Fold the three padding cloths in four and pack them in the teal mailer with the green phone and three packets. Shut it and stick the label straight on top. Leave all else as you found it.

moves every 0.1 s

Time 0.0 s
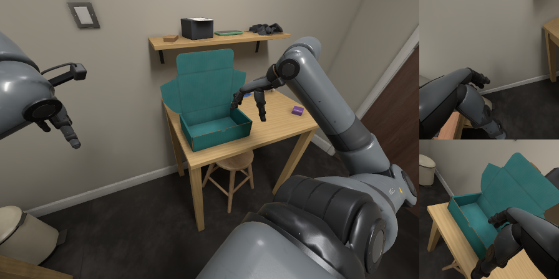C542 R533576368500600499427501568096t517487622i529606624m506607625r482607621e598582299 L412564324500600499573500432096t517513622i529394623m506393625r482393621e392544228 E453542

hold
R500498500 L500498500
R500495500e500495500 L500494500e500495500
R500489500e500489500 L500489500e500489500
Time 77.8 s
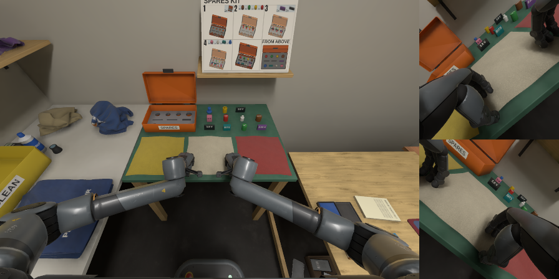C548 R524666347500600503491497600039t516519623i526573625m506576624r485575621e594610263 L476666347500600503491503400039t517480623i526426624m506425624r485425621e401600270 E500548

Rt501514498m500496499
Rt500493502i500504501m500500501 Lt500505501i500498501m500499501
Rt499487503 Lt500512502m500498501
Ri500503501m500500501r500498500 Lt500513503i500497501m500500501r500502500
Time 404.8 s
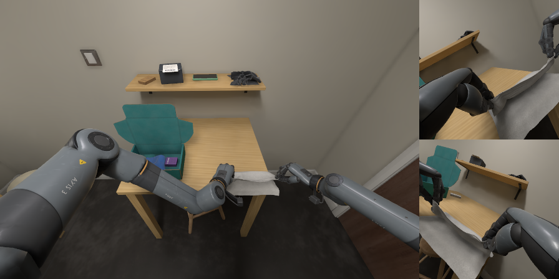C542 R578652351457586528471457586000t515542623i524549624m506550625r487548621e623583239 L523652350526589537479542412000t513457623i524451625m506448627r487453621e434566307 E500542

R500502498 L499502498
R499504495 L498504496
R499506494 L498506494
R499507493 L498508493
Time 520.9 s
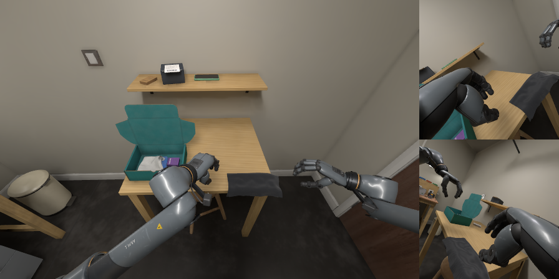C542 R589633337435573521446436555037t517520623i526574625m506573624r485574621e627563248 L502618331525593526463534413032t517477623i526429625m506429625r485429621e416621249 E500542

R500490507506490503500 L473471504499503503500
R500491508505490503500 L472472504499503503500
R500491509505490503500 L471473505499502503500
R500491509505490503500 L469473506498502503500
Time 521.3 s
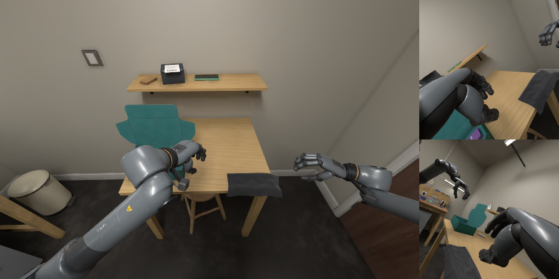C542 R589628341428567515441428538037t517520623i526574625m506573624r485574621e624569255 L488605333521595524457531415032t517477623i526429625m506429625r485429621e408616254 E500542

R500491509505491502500 L468472506498503503500e501498508
R500492509505491502500 L467473505499503503500e519509505
R500492509505491503500 L466475505499502503500e515506508
R499493509505492503500 L466476506499502503500e500495512
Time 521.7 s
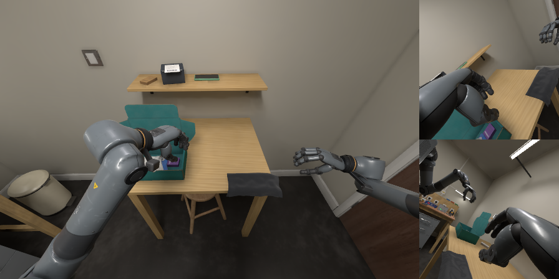C542 R589624345423563510440424524037t517520623i526574625m506573624r485574621e620575264 L473593335518596521453527416032t517477623i526429625m506429625r485429621e411616257 E500542

R498494509504492502500 L466477507499502503500e492489514
R498495508504492502500 L466478507499502503500e490487513
R499495508504492502500 L468479506499502503500e484484511
R499496507504493502500 L470480505499502502500e484484509
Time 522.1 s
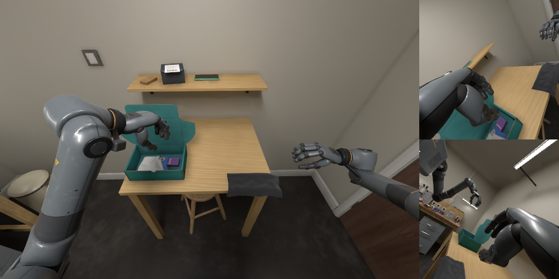C542 R589622348420560505441420512037t517520623i526574625m506573624r485574621e613579273 L459583338515597519449524418032t517477623i526429625m506429625r485429621e406611262 E500542

R498497507503494502500 L471481505499502502500e489487509
R498497507503494501500 L473483505
R497497506503494501500e478505522 L477486505500501502500
R494499504502495502500e485497517 L482490504
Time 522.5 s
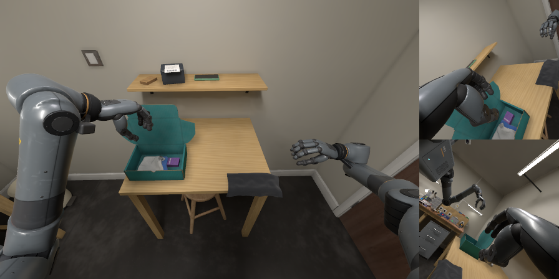C542 R588621351419558500442419502037t517520623i526574625m506573624r485574621e604583283 L447576340512598518446522419032t517477623i526429625m506429625r485429621e403606266 E500542

R496499503501497501500e492490513 L486492503500501501500
R501498502501499500500e496488510 L490494501
R503498501e499493505 L495496500
L499499500
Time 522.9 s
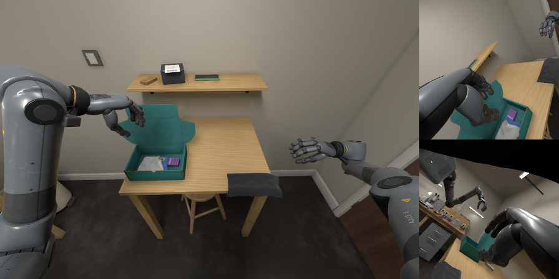C542 R587620352418557499443418499037t517520623i526574625m506573624r485574621e602579287 L443574341512598518445521419032t517477623i526429625m506429625r485429621e401604267 E500542

hold
hold
hold
hold
R501501499
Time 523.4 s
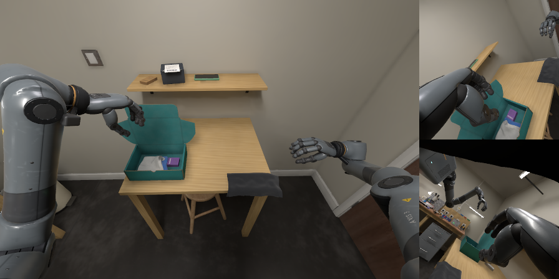C542 R587620352418557499443418499037t517520623i526574625m506573624r485574621e602579287 L443573341512598518445521419032t517477623i526429625m506429625r485429621e401604267 E500542

hold
hold
hold
L500501500
R499504500e501501500 L500504500e500503501
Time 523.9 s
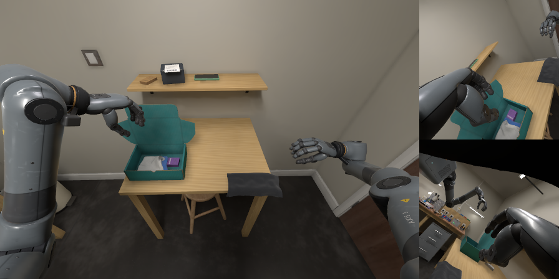C542 R588620352418557499443418499037t517520623i526574625m506573624r485574621e602580287 L443574341512598518445521419032t517477623i526429625m506429625r485429621e401604267 E500542

R500510500e501507500 L500509500e500509501
R500515500e501514500 L500515500e500514501
R500519500e499521500 L500519500e500519500
R500524500e494529501 L500524500e500522498
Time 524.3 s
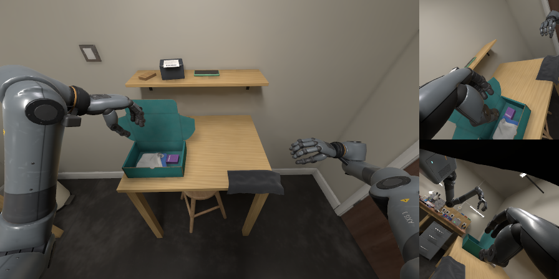C542 R587620352418557499443418499037t517520623i526574625m506573624r485574621e602578287 L443574341512598518445521419032t517477623i526429625m506429625r485429621e401603267 E500542

R500527500e494529501 L500526500e500524497
R500525500e498525500 L500525500e500523498
R501522500e500522500 L500522500e500522501
R501522500e500522500 L500522499e501522501
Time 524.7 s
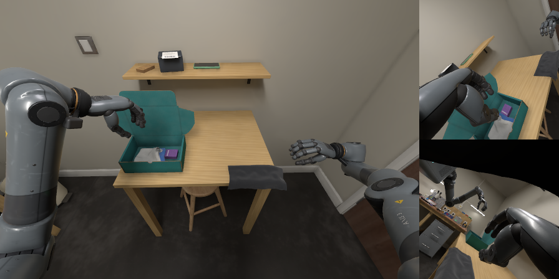C542 R588621352418557499443418500037t517520623i526574625m506573624r485574621e600580287 L443575341512598518445521419032t517477623i526429625m506429625r485429621e401603266 E500542

R500522500e499522500 L500522499e501522500
R500522501e499522500 L500522500e500521500
R500521501e500522500 L500521500e500521501
R500522500e500523500 L500523500e500522500
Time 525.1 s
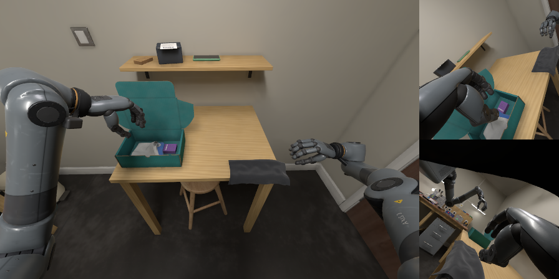C542 R587621352418557499443418500037t517520623i526574625m506573624r485574621e600580287 L443575341512598518445521419032t517477623i526429625m506429625r485429621e401603266 E500542

R501522500e500522500 L500522500e500522500
R501523500e500522500 L500522500e500522501
R500522500e500522500 L500522500e501522501
R500523500e499523500 L500523500e501522500
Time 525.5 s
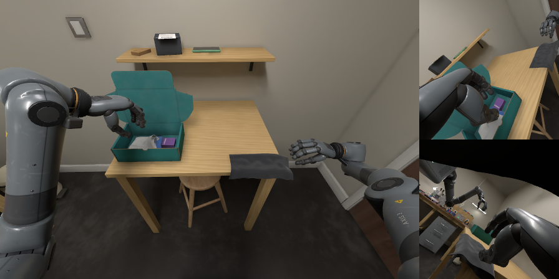C542 R587621352418557499443418500037t517520623i526574625m506573624r485574621e600580287 L443575341512598518445521419032t517477623i526429625m506429625r485429621e401603266 E500542

R500523500e499523500 L500523500e500522500
R500522500e499523500 L500522499e500522500
R500519500e500521500 L500519499e500520502
R501515500e506512499 L499515500e500517505
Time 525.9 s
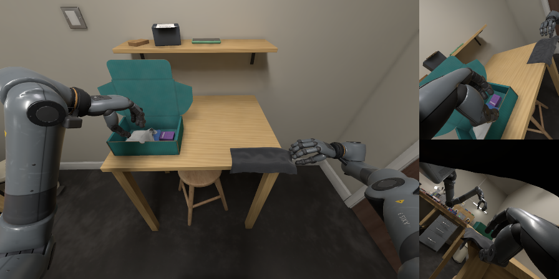C542 R587621352418557499443418500037t517520623i526574625m506573624r485574621e600580287 L443574341512598518445521419032t517477623i526429625m506429625r485429621e401603266 E500542

R500509500e506505499 L499509500e500511504
R500504500 L500504500
hold
hold
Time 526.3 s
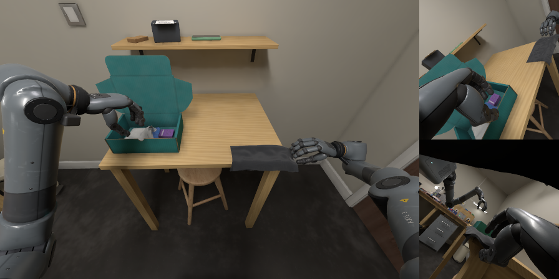C542 R588620352418557499443418499037t517520623i526574625m506573624r485574621e601580287 L443573341512598518445521419032t517477623i526429625m506429625r485429621e401604267 E500542

hold
R495500501t500497500i500502500m500503500r500502500
R490500501t500492500i501507500m500508500r499507500
R489499500m500507500
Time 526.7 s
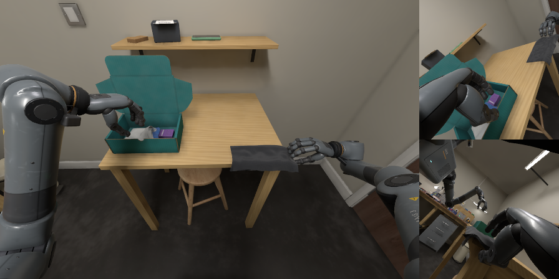C542 R585620352418557499443418500046t517516623i526578625m506578625r485578621e603577286 L443574341512598518445521419032t517477623i526429625m506429625r485429621e401604267 E500542

R489499500501500499500
R490499501
R491500500
R491500500
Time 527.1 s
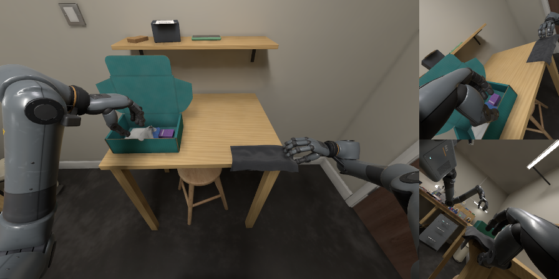C542 R581620352418558499442418499052t517513623i527580625m506581625r484581621e606572285 L443574341512598518445521419032t517477623i526429625m506429625r485429621e401604267 E500542

R490500500
R491500500
R492499500t500504500i500497500m500497500r500497500
R495496500i500498500m500499500r500496500
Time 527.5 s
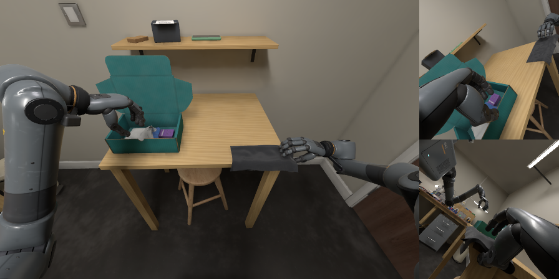C542 R577620352419558499442419499051t517513623i526579625m506580625r484580621e608570285 L443574341512598518445521419032t517477623i526429625m506429625r485429621e401604267 E500542

R499494500t501508500i500496500m500498500r501494500
R501492500
R501492500
R500493500t500508500i500498500m500498500r500497500
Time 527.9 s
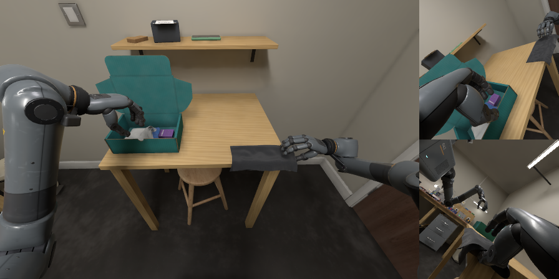C542 R578617352419558499442419499045t517516624i526576625m506579625r485575621e609568284 L443574341512598518445521419032t517477623i526429625m506429625r485429621e401604267 E500542

R499494500t500507499i500498499
R499494499t500507499i500497499m500497499r500497500
R499493499t500507499m500498500
R499493500i500498500m500498500r500498500
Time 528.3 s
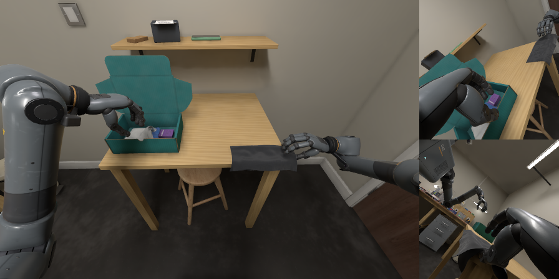C542 R578614352419558499442419499039t516519623i526573624m506576624r485572621e610566283 L443574341512598518445521419032t517477623i526429625m506429625r485429621e401604267 E500542

R500494500t501506499
Rt501507500m500498500r500498500
Rt501505500i500498500
Rt501505500m500498500r500498500
Rt501506499i500498500m500498500r500498500
Rt500499500i500502501m500500501r500501500
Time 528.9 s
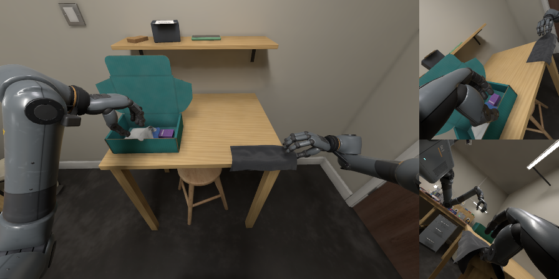C542 R578613352419558499442419499033t517522623i526570624m506573624r485569621e610565283 L443574341512598518445521419032t517477623i526429625m506429625r485429621e401604267 E500542

Ri500497501m500496500r501494500
R499501500m500495500
R500502500i499495500m500494500
R501503500i499494500m500495500r501494500 L500500500
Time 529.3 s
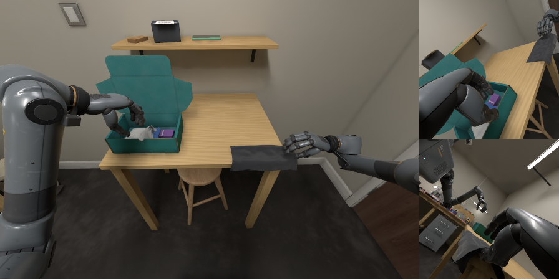C542 R578613352419558499442419499030t517521623i525567625m506567625r486563621e610566283 L443574341512598518445521419032t517477623i526429625m506429625r485429621e401604267 E500542

R501503500i499494500m500495500r501494500
R501503500i499494500m500495500r501494500
R501502500i499494500m500495500r501494499
R501502500i499494500m500495500r501494499
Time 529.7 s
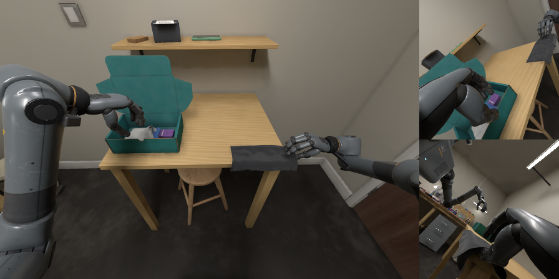C542 R579614352418558499442418499023t517521623i525560625m506561625r487555621e610567284 L443574341512598518445521419032t517477623i526429625m506429625r485429621e401604267 E500542

R501502500i499494500m500495500r501494500
R501501500i499493500m500495500r500495500
R502501500i499493500m500495500r500495500
R502502500i499493499m500494500
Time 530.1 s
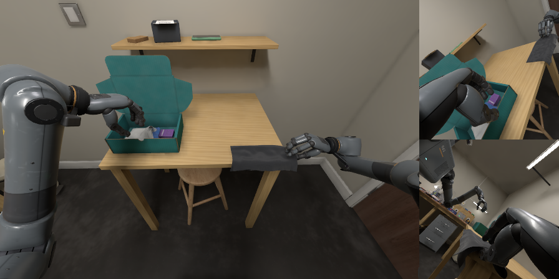C542 R580615352418558499442418499017t517521623i524552625m506555625r487549621e609568284 L443574341512598518445521419032t517477623i526429625m506429625r485429621e401604267 E500542

R502502500i499494498m500494500
Rm500494500
R501501499t500506500i500499500m500499499
Rt501514498i500497499m500498498
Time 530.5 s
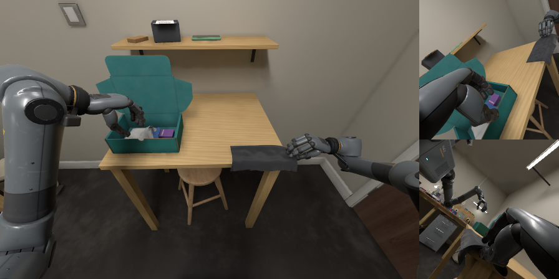C542 R580616352418558499442418499009t517523624i524548624m506550624r487548621e609568284 L443574341512598518445521419032t517477623i526429625m506429625r485429621e401604267 E500542

Rt500507500i500499500m500497500
Rt500507500
Rt500504501i500502501
Rt500506501
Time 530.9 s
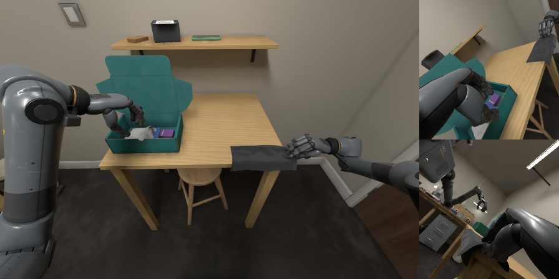C542 R580616352418558499442418499000t517531624i523547624m506547625r487548621e609568284 L443574341512598518445521419032t517477623i526429625m506429625r485429621e401604267 E500542

Rt500506500
Rt500508500
Rt500509499
Rt500508499
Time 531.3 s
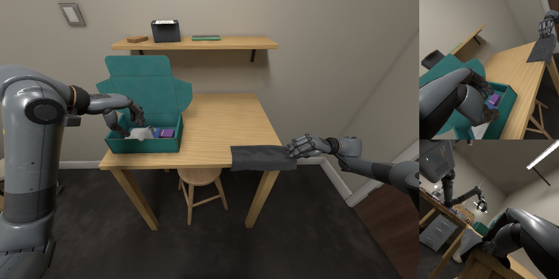C542 R580616352419558499442419499000t516535625i524550625m506548626r487548621e609568284 L443574341512598518445521419032t517477623i526429625m506429625r485429621e401604267 E500542

Rt502515495i499492497m500496498
Rt503526490i499486494m500493496
Rt504529488i499484493m500492495
Rt503524491i499487494m500494496
Rt502518494i499490496m500495497
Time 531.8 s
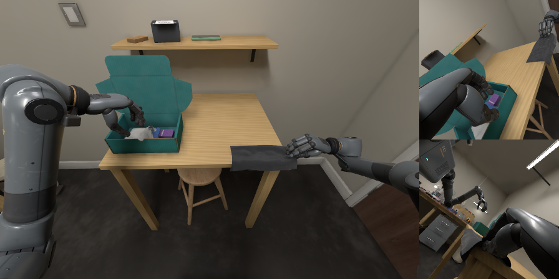C542 R580616352419558499442419499000t516536625i524548624m506547625r487548621e609568284 L443574341512598518445521419032t517477623i526429625m506429625r485429621e401604267 E500542

Rt502513496i499494498m500497498
Rt501511497i500495498m500498499
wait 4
R497497500500500499500
R495494500500500498500
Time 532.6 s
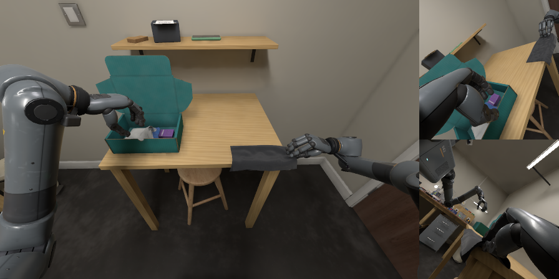C542 R580615352419559499441419499000t516535625i524548624m506548625r487548621e609568284 L443574341512598518445521419032t517477623i526429625m506429625r485429621e401604267 E500542

R494491501500500497500
R493489501500500496500
R491488500500499495500
R492489500500500495500t502514496m500498499
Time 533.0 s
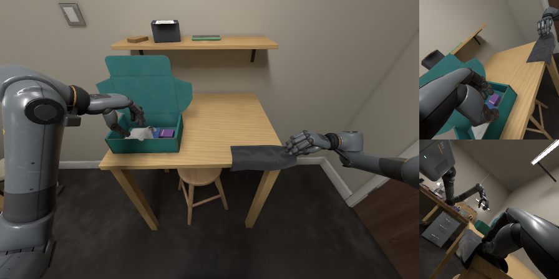C542 R578612352423564499436423499000t515533625i523546623m506547625r487548621e612562282 L443574341512598518445521419032t517477623i526429625m506429625r485429621e402604267 E500542

R494489500500500495500t502515496i500496499
R493489499501500494500t503516495i500495498m500497498
R491488499501500493500t503517495e505479494
R490487500500500492500t503517494i499493497
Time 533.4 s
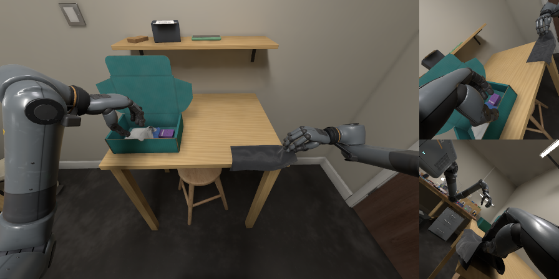C542 R574608352429570499430429499000t515535625i524548624m506547625r487548621e614554280 L443574341512598518445521419032t517477623i526429625m506429625r485429621e401604267 E500542

R489487500500500492500t503518494i499492497m500496498
R489488500500500492500t503519494
R488488500500500492500t503520493i499491496
R487487499500500491500i499490496m500495498
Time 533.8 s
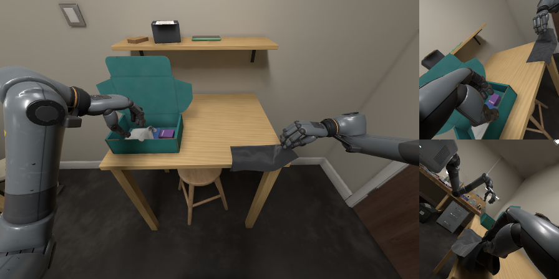C542 R570603352437578499422437499000t515535624i524548624m506548625r487548621e616547277 L443574341512598518445521419032t517477623i526429625m506429625r485429621e401604266 E500542

R486486499500500490500t503522492m500494497
R486486500501500490500i499489495
R486486500501500490500t504523491i499488495
R487487500500501490500t504524491
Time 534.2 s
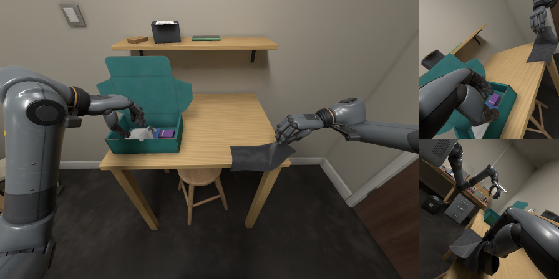C542 R565598352450586500414450498000t515536624i524548624m506548625r487548621e616541275 L443574341512598518445521419032t517477623i526429625m506429625r485429621e402604266 E500542

R492491500t504525490i499487494m500493496
Rt504526490i499487494
R500500500500499500500t504527489i499486494
Rt504528489i499485493m500492496
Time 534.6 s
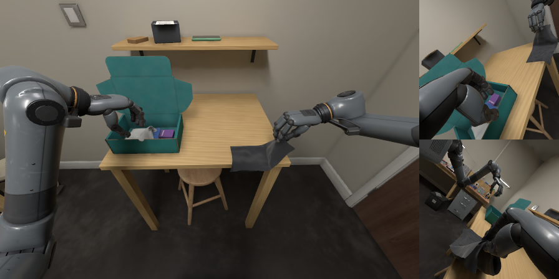C542 R562595352456590500410456499000t515536624i524548624m506548625r487548621e616538274 L443574341512598518445521419032t517477623i526429625m506429625r485429621e401604266 E500542

R500500500500500500500t505529488
Rt505530487i499484492
Rt505530487m500491495
Rt505531486i499483492
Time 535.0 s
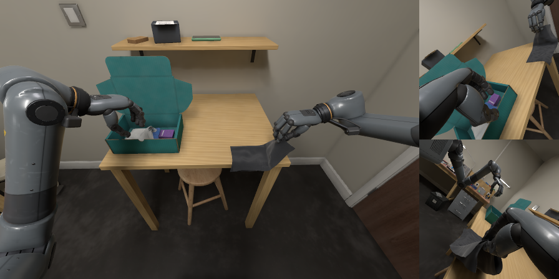C542 R562595352456590500410456499000t515537624i524549624m506548625r487548621e616539274 L443574341512598518445521419032t517477623i526429625m506429625r485429621e402604266 E500542

hold
R498499499500500499500
R492494499500500494500
R485490500500500490500
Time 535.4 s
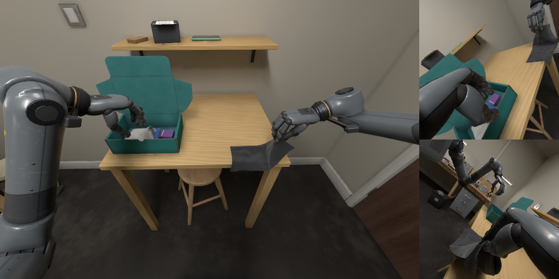C542 R560594352461592500408461499000t515537624i524548624m506548625r487548621e616537274 L443574341512598518445521419032t517477623i526429625m506429625r485429621e401604266 E500542

R482491500500500488500
R481494499500500488500
R481496500501500488500
R481497500500500488500
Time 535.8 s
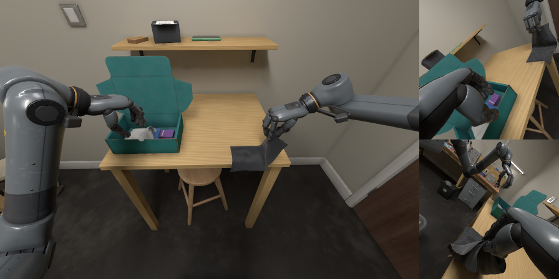C542 R553592352476597500403476498000t515537624i524548624m506548625r487548621e614532275 L443574341512598518445521419032t517477623i526429625m506429625r485429621e401604266 E500542

R481498500500500488500e489486507
R480501499500500488500
R481504500501500489500
R482507500500500490500
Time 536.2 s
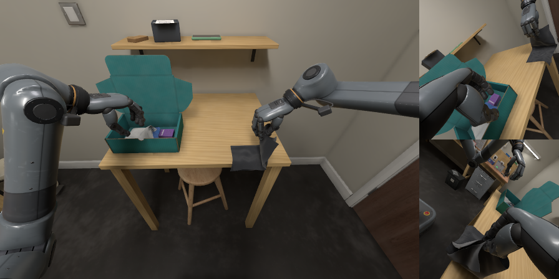C542 R545592352496600500400496498000t515537624i524548624m506548625r487548621e609526279 L443573341512598518445521419032t517477623i526429625m506429625r485429621e402604267 E500542

R483509499500500490500
R484509500501500491500
R485510500500500492500
R486512500500501492500
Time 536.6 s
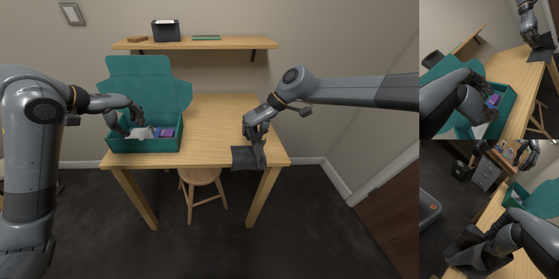C542 R538597352510600500400510498000t515537624i524549624m506548625r487548621e603524284 L443573341512598518445521419032t517477623i526429625m506429625r485429621e401604267 E500542

R488513500500500492500
R489513499500500493500
R489512499501500493500
R490511499501500493500
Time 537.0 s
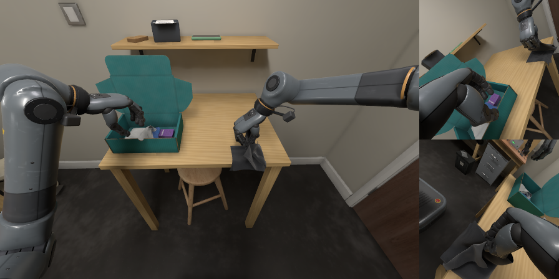C542 R534602351521598501402521498000t515537624i524549624m506548625r487548621e597522289 L443573341512598518445521419032t517477623i526429625m506429625r485429621e401604267 E500542

R492511500500500494500
R492512500500500495500
R493511500500500495500
R494510500500500496500
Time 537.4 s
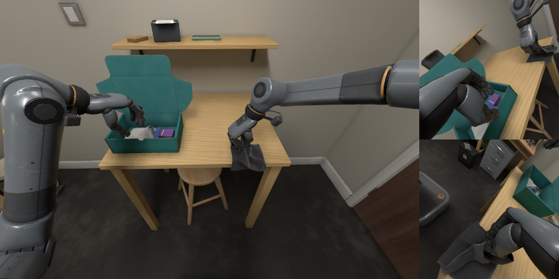C542 R531607351529596500404529498000t515537624i524549624m506548625r487548621e592521293 L443573341512598518445521419032t517477623i526429625m506429625r485429621e401604267 E500542

R495510500500500496500
R495509500500500496500
R496507500501500497500
R497506500501500497500
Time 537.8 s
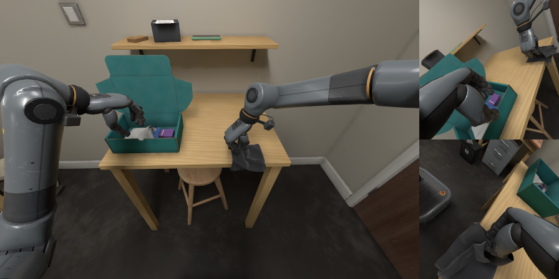C542 R529610352533594501406533499000t515537624i524549624m506548625r487548621e588521295 L443573341512598518445521419032t517477623i526429625m506429625r485429621e401604267 E500542

hold
R499501499
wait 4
R500499500
hold
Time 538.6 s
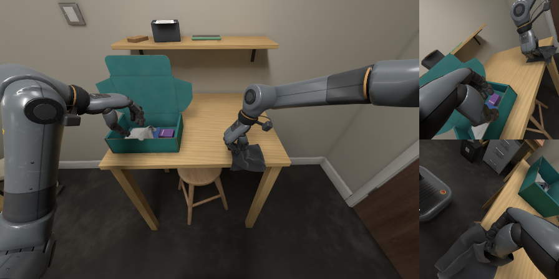C542 R529611351535594501406535499000t515537624i524549624m506548625r487548621e587521296 L443573341512598518445521419032t517477623i526429625m506429625r485429621e401604267 E500542

hold
hold
R498501500500500503500
R496503500500500506500
R496504499499500507500
